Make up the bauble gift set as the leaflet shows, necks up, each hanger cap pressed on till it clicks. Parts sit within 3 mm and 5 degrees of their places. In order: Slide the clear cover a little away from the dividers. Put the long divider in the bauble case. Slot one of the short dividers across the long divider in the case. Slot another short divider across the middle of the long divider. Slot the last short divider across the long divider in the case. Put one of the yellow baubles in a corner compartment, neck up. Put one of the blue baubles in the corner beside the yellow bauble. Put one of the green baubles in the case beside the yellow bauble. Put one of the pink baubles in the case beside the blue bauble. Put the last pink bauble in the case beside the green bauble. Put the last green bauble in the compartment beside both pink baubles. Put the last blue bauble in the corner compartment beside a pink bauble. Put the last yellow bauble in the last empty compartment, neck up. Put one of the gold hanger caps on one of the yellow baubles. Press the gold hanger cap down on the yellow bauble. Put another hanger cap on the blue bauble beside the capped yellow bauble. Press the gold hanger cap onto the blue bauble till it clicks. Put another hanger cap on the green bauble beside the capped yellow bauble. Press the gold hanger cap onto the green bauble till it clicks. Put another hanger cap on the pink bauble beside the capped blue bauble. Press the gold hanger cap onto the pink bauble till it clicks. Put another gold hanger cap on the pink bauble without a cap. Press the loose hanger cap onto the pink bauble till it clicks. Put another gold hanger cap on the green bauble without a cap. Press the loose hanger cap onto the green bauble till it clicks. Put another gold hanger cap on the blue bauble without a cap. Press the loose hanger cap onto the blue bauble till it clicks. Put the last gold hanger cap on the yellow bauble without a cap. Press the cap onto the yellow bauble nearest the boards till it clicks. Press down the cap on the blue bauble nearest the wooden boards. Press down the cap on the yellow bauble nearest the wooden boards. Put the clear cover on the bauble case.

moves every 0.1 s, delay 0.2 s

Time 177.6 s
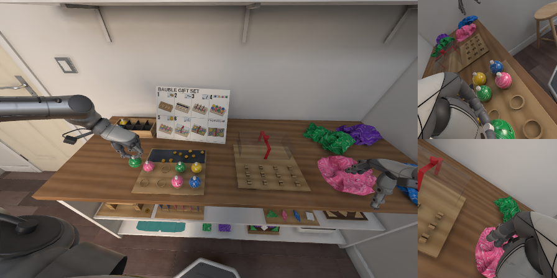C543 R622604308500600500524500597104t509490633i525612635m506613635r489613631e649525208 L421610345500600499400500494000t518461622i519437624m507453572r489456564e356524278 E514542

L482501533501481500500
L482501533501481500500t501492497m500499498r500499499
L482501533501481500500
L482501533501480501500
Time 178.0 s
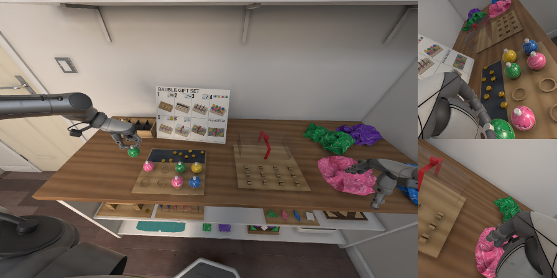C543 R622604308500600500524500597104t509490633i525612635m506613635r489613631e650525208 L413610359501600499406500465000t518461622i519437624m507453569r489455561e356526279 E514542

L483501533501480501500
L483500534501481501500
L483501534501481501500t500492498m500499500r500499499
L482501534501480501500
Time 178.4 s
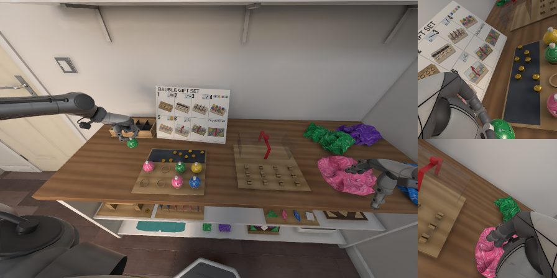C543 R622604308500600500524500597104t509490633i525612635m506613635r489613631e649525208 L405610374501600499421500439000t518461622i519437624m507452568r489454561e356530283 E514542

L482501533501480500500
L482501533501481500500
L482500534501481501500
L483500534501481502500e507512518
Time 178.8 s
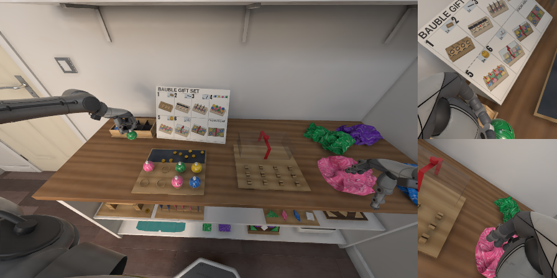C543 R622604308500600500524500597104t509490633i525612635m506613635r489613631e649524208 L398611389501600498442499419001t518461622i519437624m507451568r489453560e357536288 E514542

L483501533501480501500
L483501534502480501500t500492497
L483501534501481502500
L483501534501481501500
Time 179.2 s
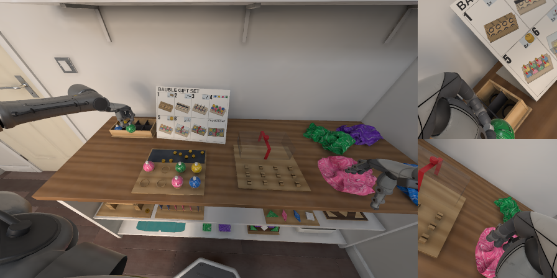C543 R622604308500600500524500597104t509490633i525612635m506613635r489613631e649524207 L390611404501600499468499405001t518461622i519437624m507451568r489453560e360541296 E514542

L483501533501480501500t500492497
L483501533501480502500t500492497
L483501533501481502500t500492497
L484502532501481501500t500493498
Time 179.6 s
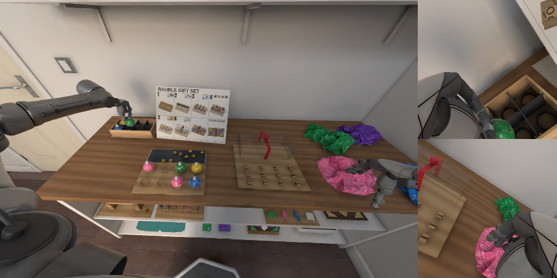C543 R622604308500600500524500597104t509490633i525612635m506613635r489613631e650524207 L382612419502600499496499400001t518461622i519437624m507451568r489453560e365548306 E514542

L485504529501481501500t500493498
L488507524501482502500t500493498
L492508516500487502500t500492497
L497507508500491502500t500492497
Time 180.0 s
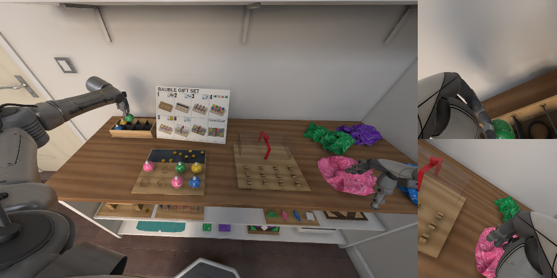C543 R622604307500600500524500597104t509490633i525612635m506613635r489613631e649524207 L375614432502600499524499403001t518461622i519437624m507451568r489453560e375555317 E514542

L499504502t500492497
L500501499501499501500t500493498
L500499498501500501500t500493498
Lt500493498
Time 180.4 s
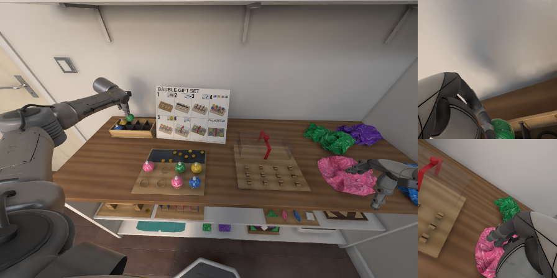C543 R621604307500600500524500597104t509490633i525612635m506613635r489613631e649524207 L374616436501600499535499406001t518461622i519437624m507451568r489453560e380559323 E514542

Lt500492497
L500501499t500492497
L499506498503500499500t500492497
L499511498505500498500t500493498
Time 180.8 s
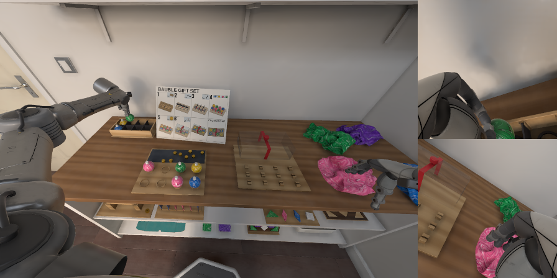C543 R622604307500600500524500597104t509490633i525612635m506613635r489613631e649524207 L374616436500600500535500406001t518461622i519437624m507451568r489453560e380559322 E514542

L499519498t500493498
L500526498t500493498e504511501
L500524499501500500500t500492497
L500515499t500494498i501506497
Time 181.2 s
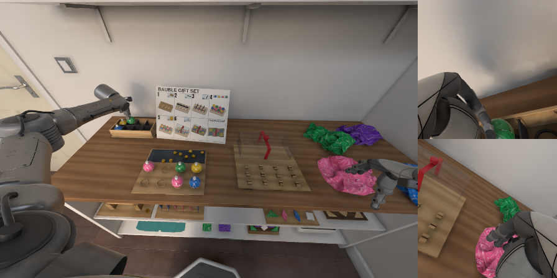C543 R622603307500600500524500597104t509490633i525612635m506613635r489613631e649524207 L373623436502600504535503406001t518461622i519437624m507451568r489453560e379562321 E514542

L500508498t500498499i500502499
Lt500501500i500499500
hold
L500501499t500501500i500499500
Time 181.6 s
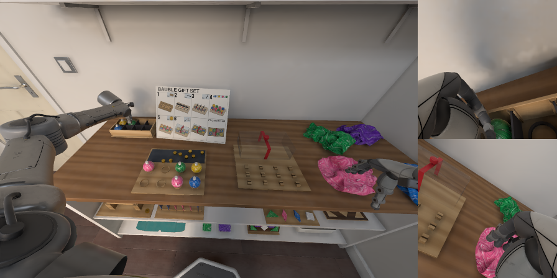C543 R621603307500600500524500597104t509490633i525612635m506613635r489613631e649524207 L373629436502600505535504406002t518462622i519436624m507451568r489453560e379565321 E514542

Lt500501500i500499500
Lt499503500i499497500
Lt499508500i499493500m500501504r500501503
Lt499509500i499492499m500501506r500501505
L501494499500501500500t499508500i500496499m500500506r500501507
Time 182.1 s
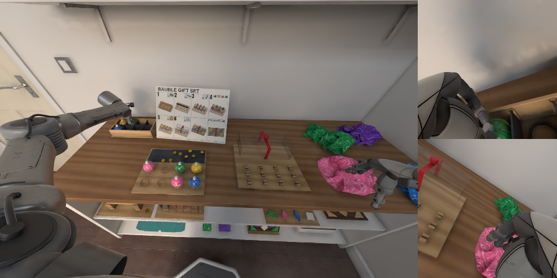C543 R622603308500600500524500597104t509490633i525612635m506613635r489613631e649524207 L373629436501600505535504406004t517463622i518434624m507451568r489453560e379565321 E514542

L501487498500502500500t499503500i500500499m500500507r500501506
L504483493500507500500t500499500i500502500m500500506r500501505
L508484485500513500500m500501505r500502504
L512487478500517500500t500498500i500501501m500500502r500501503
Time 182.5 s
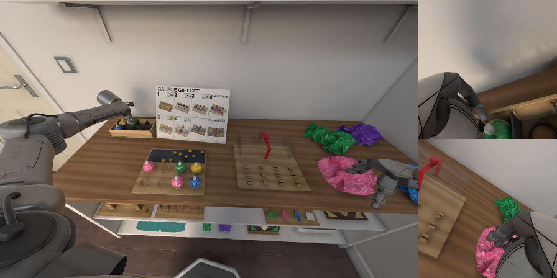C543 R622603307500600500524500597104t509490633i525612635m506613635r489613631e649524207 L373627435502600505534504406016t516472622i518428623m507452575r489455567e379563320 E514542

L516492472500519500500m500500501
L519496469499520500500m500500501
L520498467499520500500
L521498466499519500500
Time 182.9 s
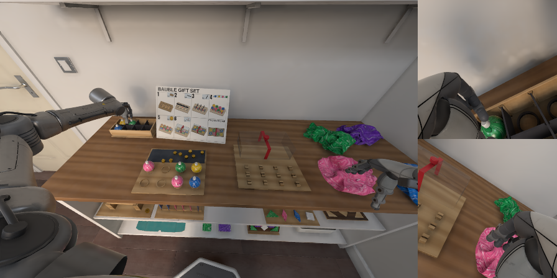C543 R622603307500600500524500597104t509490633i525612635m506613635r489613631e649524207 L378623427501600505511505401013t516470622i518429624m507453579r489456571e370558312 E514542

L521499466499519500500
L521500465499520500500
L520500465499520499500
L520499466499520499500
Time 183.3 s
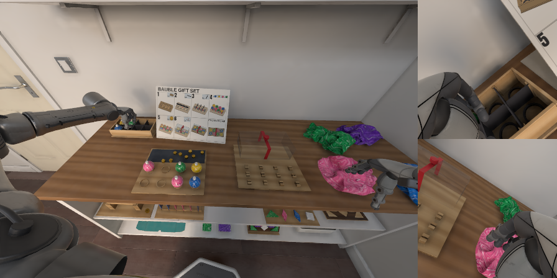C543 R622603308500600500524500597104t509490633i525612635m506613635r489613631e649524207 L387622414501600504483504402012t516470622i518429624m507453580r489456571e363551303 E514542

L521499466499520500500
L522499466499520500500
L521500466499519500500
L521500466499519500500
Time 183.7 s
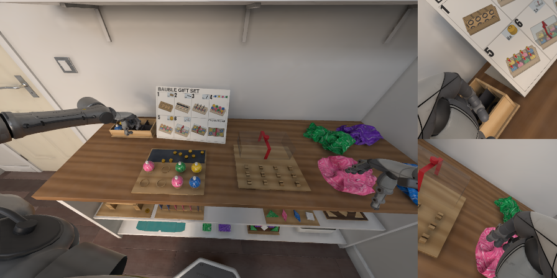C543 R622603308500600500524500597104t509490633i525612635m506613635r489613631e649524207 L396622399501600503454503411012t516470622i518429624m507453580r489456571e359545296 E514542

L521499466499520500500
L521499466499520500500e499490495
L521499466499520500500
L521499466499520500500
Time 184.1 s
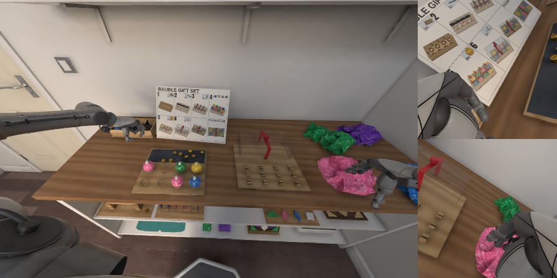C543 R622603308500600500524500597104t509490633i525612635m506613635r489613631e649524208 L405623385501600502431502428012t516470622i518429624m507453580r489456571e357541291 E514542

L521500466499520500500
L521500466498520500500
L521500466498519500500
L521500467499519500500
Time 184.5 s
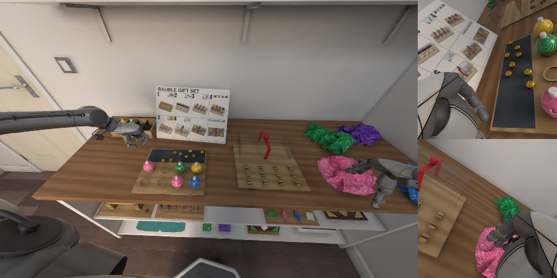C543 R622603308500600500524500597104t509490633i525612635m506613635r489613631e649524208 L414623371501600502413502451012t516470622i518429624m507453580r489456571e356537288 E514542

L520499468499518500500
L515499474499515500500
L511500482499511500500
L506500490499506500500
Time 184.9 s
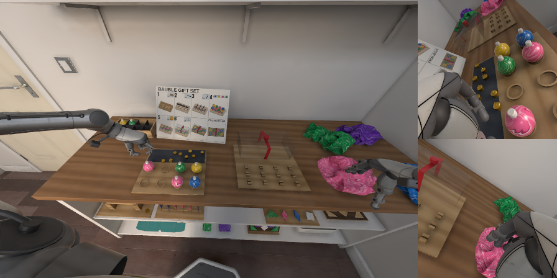C543 R622603308500600500524500597104t509490633i525612635m506613635r489613631e649525208 L423623357500600501403501476012t516470622i518429624m507453580r489456571e356535286 E514542

hold
L500499498
hold
hold
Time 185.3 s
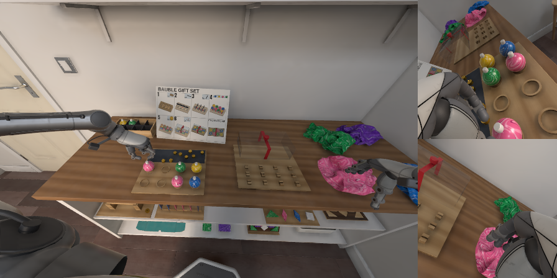C543 R622603308500600500524500597104t509490633i525612635m506613635r489613631e649525208 L426623352500600500401500487012t516470622i518429624m507453580r489456571e356536286 E514542

L502502497
L506507495i500501500
L505511495t501496500i501505500
L502513497
L501510498t501496500i501506499
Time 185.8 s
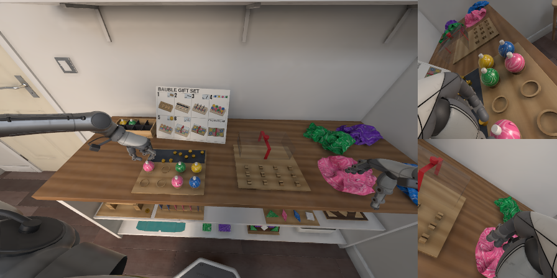C543 R622603308500600500524500597104t509490633i525612635m506613635r489613631e649524208 L427625351500600500401500487012t516470622i518429624m507453580r489456571e356536287 E514542

Lt500496501i500506500
Lt501496500i500505500
Lt501495500i500505500
L499499499t500500499i501506500
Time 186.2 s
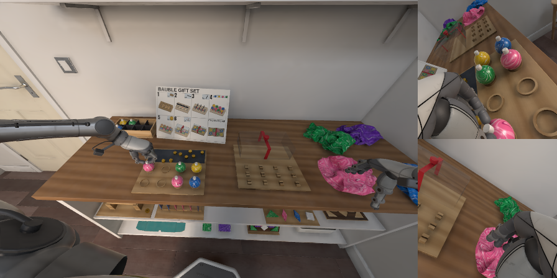C543 R622603308500600500524500597104t509490633i525612635m506613635r489613631e649524208 L428629351500600500401500487005t517465622i519436624m507453580r489456571e356539288 E514542

L499494499t500498499i500502499
L499486500500499500500t501495498i501504497m500500499r500500499
L493479508500494500500t501491498i501506496m500500496r500500497
L484475519500488500500t501491497i502507496
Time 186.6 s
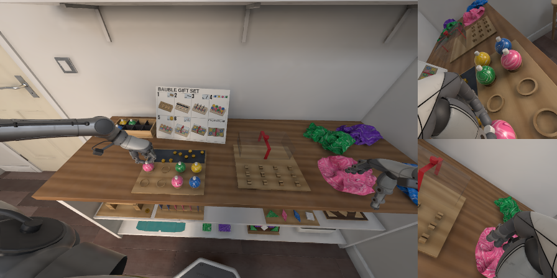C543 R622603308500600500524500597104t509490633i525612635m506613635r489613631e649525208 L427628351500600500401500487002t517465622i519439625m507453580r489456571e356538287 E514542

L477477529500485500500t500492498m500500496r500500497
L471484536500485500500t500492498m500500497r500500497
L468491540500486500500t501493498i501508497m500500497r500500497
L468495541500487500500t501493498m500500497r500500497
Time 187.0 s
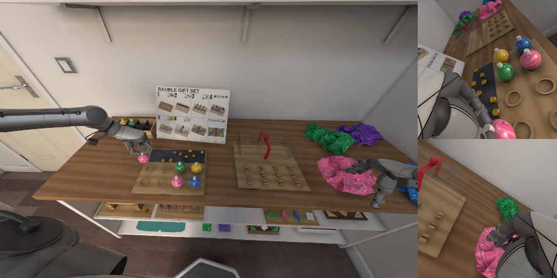C543 R622603308500600500524500597104t509490633i525612635m506613635r489613631e649525208 L422618359500600500404500472001t518462622i520438624m507453576r489456568e356534285 E514542

L468496541500487500500
L468496540501486501500t501493498i501508496m500500497r500499497e505510516
L468496540501486501500
L468496540501487501500m500500497r500499497
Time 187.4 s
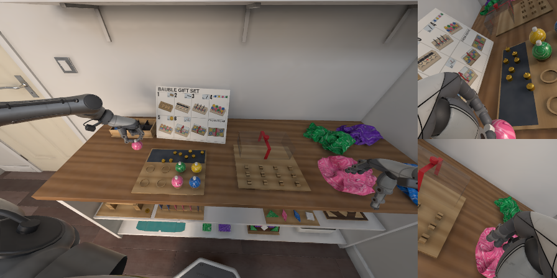C543 R622603308500600500524500597104t509490633i525612635m506613635r489613631e650524208 L408616376501600499412501453000t518462622i520438624m507453572r489456564e357538289 E514542

L468497540501487501500
L468496541501486501500m500499498r500499498
L469496541501486501500
L469497540501487501500
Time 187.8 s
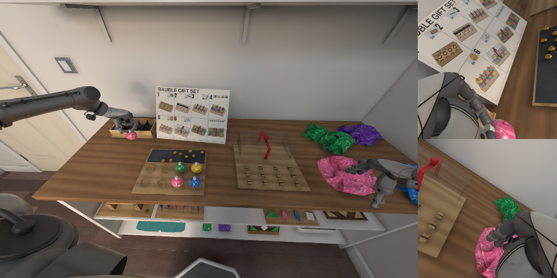C543 R622604308500600500524500597104t509490633i525612635m506613635r489613631e650525208 L394615394501600499423500436000t518462622i520438624m507453569r489455561e360543297 E514542

L470499539501487501500
L471501537501486502500
L478504529501488502500
L486507518501492502500
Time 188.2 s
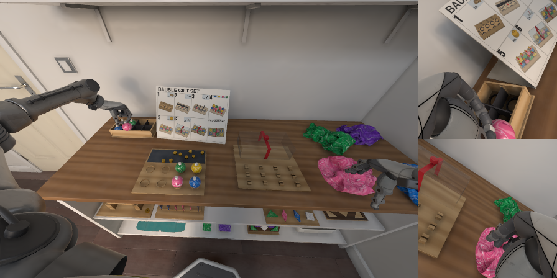C543 R622604308500600500524500597104t509490633i525612635m506613635r489613631e650524207 L380614412502600499437500422001t518462622i520438624m507452568r489454560e367551308 E514542

L493505508501495502500
L498501502
hold
hold
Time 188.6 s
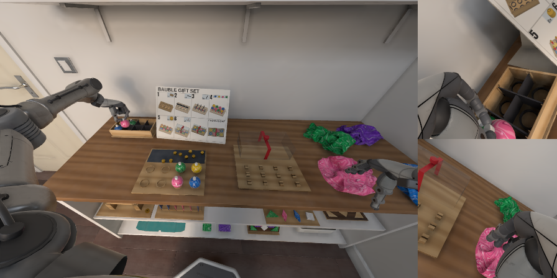C543 R622604307500600500524500597104t509490633i525612635m506613635r489613631e649524207 L373616420501600499448499415001t518462622i520438624m507452568r489454560e373555315 E514542

hold
hold
L500506499502500498500e501502501
L499514500503500497500
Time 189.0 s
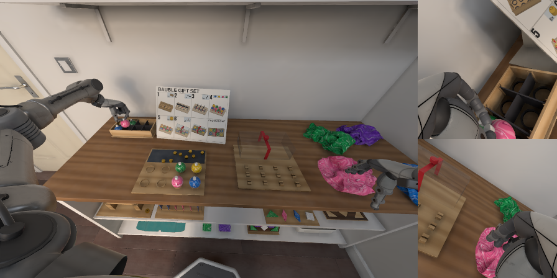C543 R622604307500600500524500597104t509490633i525612635m506613635r489613631e649524207 L373616421500600499448500414001t518462622i520438624m507452568r489454560e373555315 E514542

L499520500
L500524499501500499500
L500522499
L501516498t501494498i500506497r500499500
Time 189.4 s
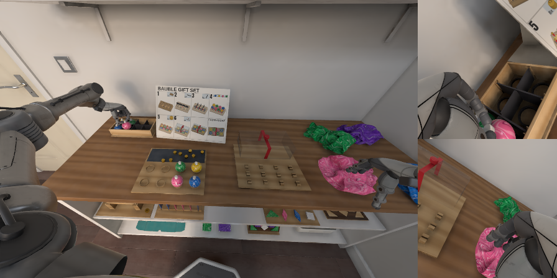C543 R622602308500600500524500597104t509490633i525612635m506613635r489613631e649524207 L373622421503600502448503414001t518462622i520438624m507452568r489454560e373557316 E514542

L501507498t500498499i500502499r500499500
L500501499t500501500i501500500r500501500
L500500499i501499500r500501500
Lt500501500i500499500
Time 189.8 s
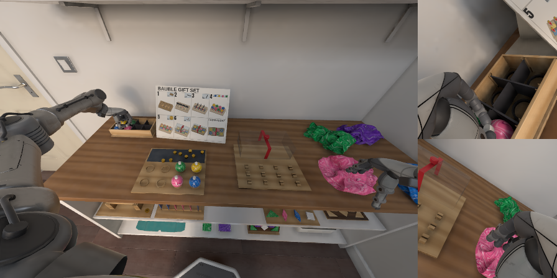C543 R622603307500600500524500597104t509490633i525612635m506613635r489613631e649524207 L373628421503600502448504414001t517463622i519438624m507452568r489453560e374561316 E514542

Lt500501500i500499500
Lt499503500i499497500
Lt499507500i499491500m500501503r500501503
Lt499508500i498491499m500500506r500501506
L501494498500501500500t499507500i499495500m500500506r500500507
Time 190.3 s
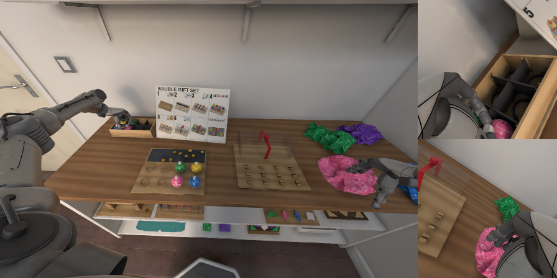C543 R622603308500600500524500597104t509490633i525612635m506613635r489613631e649524207 L373628421503600502448504414004t517465622i520436624m507452568r489455560e374561317 E514542

L502485497500502500500t500501500m500500507r500501506
L510481490501507500500t500498500i500501500m500500506r500501505
L520483479501513500500m500501505r500501504
L530488469500517500500
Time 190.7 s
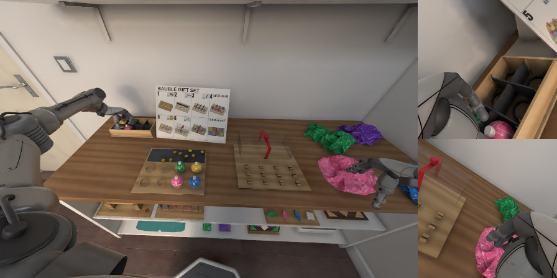C543 R622603307500600500524500597104t509490633i525612635m506613635r489613631e649524207 L373626421503600502447504415016t516472622i518428624m507452575r489455567e374560316 E514542

L536491464499519500500t500499500e485485481
L539495462499520500500
L540497461500519500500
L540499460499519500500
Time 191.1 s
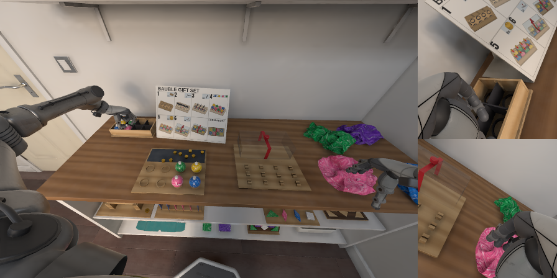C543 R622603307500600500524500597104t509490633i525612635m506613635r489613631e650524207 L385622410502600502429503429013t516470622i518429624m507453580r489456571e366554307 E514542

L539497461499519499500
L540497461499519499500
L539498461499519500500e497493494
L540498461499519500500e498494495
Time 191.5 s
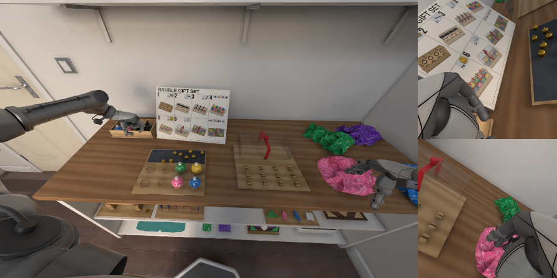C543 R622604308500600500524500597104t509490633i525612635m506613635r489613631e650525208 L402621394502600502412503452012t516470622i518429624m507453580r489456571e361550300 E514542

L540498461499518500500e499494497
L540498461499518499500
L540497461499519499500
L539498461499519500500
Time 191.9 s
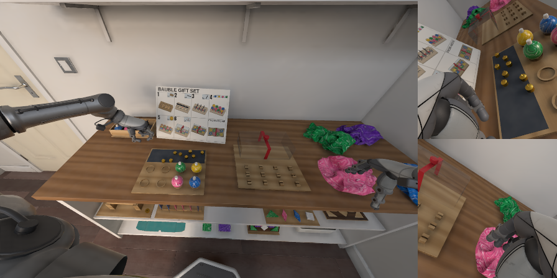C543 R622603308500600500524500597104t509490633i525612635m506613635r489613631e649524207 L419620377501600501403502477012t516470622i518429624m507453580r489456571e360546297 E514542

L539498462500519500500
L540498461499519500500
L540498461499519500500
L540499461499518500500
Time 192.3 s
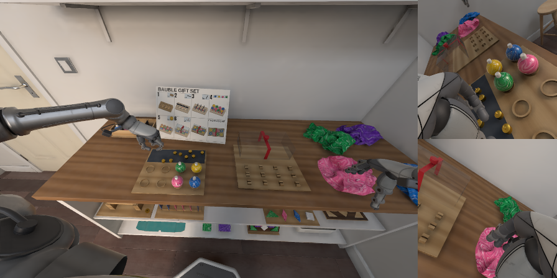C543 R622604308500600500524500597104t509490633i525612635m506613635r489613631e649525208 L436620361501600501400501505012t516470622i518429624m507453580r489456571e360546298 E514542

L539499462499518500500e511511518
L537501463500519500500e513511521
L535502466500518499500e516517521
L526505474499514499500e514517518
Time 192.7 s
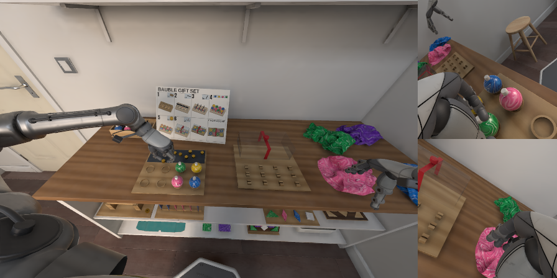C543 R622604308500600500524500597104t509490633i525612635m506613635r489613631e649525208 L453620344500600500405500532012t516470622i518429624m507453580r489456571e363550303 E514542

L515507484499510500500
L506506492500506500500
L502503497
L500500499
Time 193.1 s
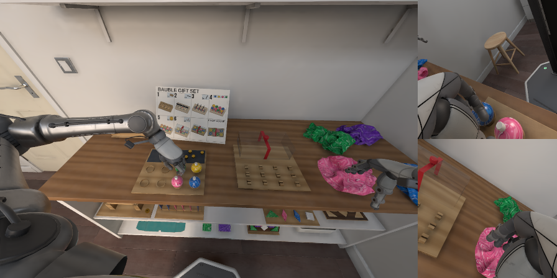C543 R621604308500600500524500597104t509490633i525612635m506613635r489613631e649525208 L464622333500600500415500552012t516470622i518429624m507453580r489456571e368556310 E514542

hold
hold
L499503497
L499509493
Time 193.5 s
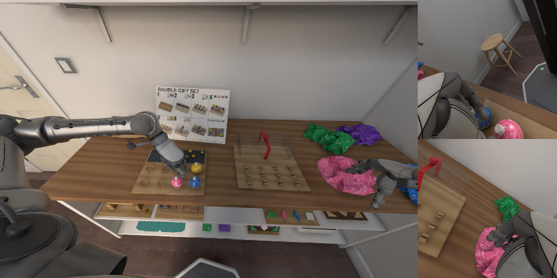C543 R621604308500600500524500597104t509490633i525612635m506613635r489613631e649525208 L465623333500600500416500554012t516470622i518429624m507453580r489456571e369557311 E514542

L500513493t500496500i500504500
L500514496t501495500
L500510498i501505500
L499504499500500500500t501495500i501505500
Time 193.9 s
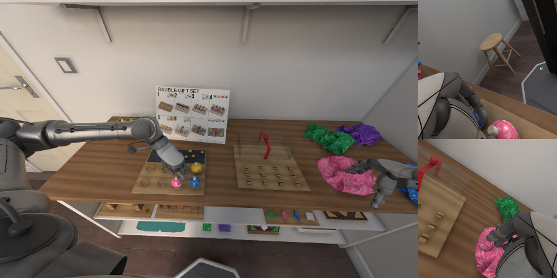C543 R622604308500600500524500597104t509490633i525612635m506613635r489613631e649525208 L465627331500600500416500554010t517468622i518430624m507453580r489456571e369559311 E514542

Lt501495500i501505500
Li500505500
Lt500501500i500505500
L499494500500499500500t500499500i500501500
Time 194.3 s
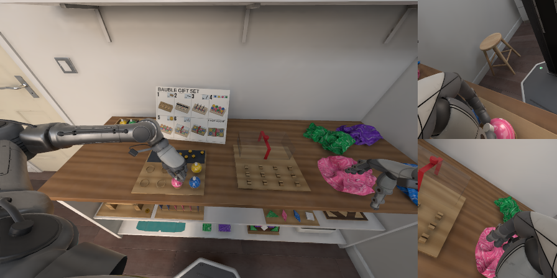C543 R621604308500600500524500597104t509490633i525612635m506613635r489613631e649525208 L465629331500600500416500554002t517463622i519435624m507453580r489456571e369560311 E514542

L499487500500498500500t501495498i501503498r500500499
L495480505500493500500t501491497i501505497m500500497r500500497
L489476513500487500500t501491497i501507496
L482478523500483500500t501492498m500500496r500500497
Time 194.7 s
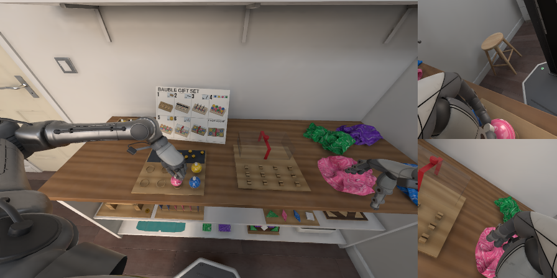C543 R622604308500600500524500597104t509490633i525612635m506613635r489613631e649525207 L465625331500600500414500552001t518462622i519437624m507453580r489456571e368559310 E514542

L477483530500482500500t500492498i501508497m500500497r500500497
L473488536500481500500t500493498m500500497r500500497
L471491539500481500500t500493498m500500497r500500497
L470493540500482500500
